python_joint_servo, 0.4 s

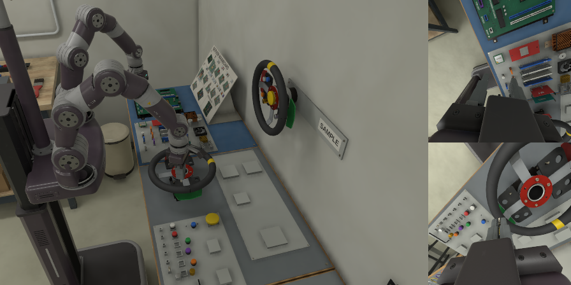R joints 3 11 31 101 0 37 -154, 415 -207 1041, 0 0 -100, 49 87 0, 7. L joints 37 13 18 112 0 36 23, 334 392 1063, 1 0 -100, 87 -50 0, 46. Torso joints 785. Base. Camera 247 -1178 1951, 23 76 -61, 96 -28 2
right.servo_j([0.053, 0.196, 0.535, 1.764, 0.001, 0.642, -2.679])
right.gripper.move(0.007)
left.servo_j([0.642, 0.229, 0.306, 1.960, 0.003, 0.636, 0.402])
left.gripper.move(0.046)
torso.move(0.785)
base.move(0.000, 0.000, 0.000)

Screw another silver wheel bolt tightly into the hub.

right.servo_j([-0.212, 0.377, 0.482, 1.566, 0.009, 0.708, -2.865])
right.gripper.move(0.000)
left.servo_j([0.643, 0.229, 0.306, 1.960, 0.005, 0.637, 0.399])
